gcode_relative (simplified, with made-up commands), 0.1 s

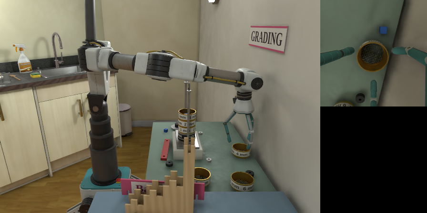R 725 -355 66, 5 0 -100, 93 -37 5, 92, tips 0 -53 199, 45 26 200, -46 26 199. Base. Camera 355 -1303 569, 0 95 -33, 100 -1 -2

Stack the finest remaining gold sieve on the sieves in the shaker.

G91 G1 X-0.5 Y-0.2 Z-3.7 A0.0 B0.0 C0.0 S92.8
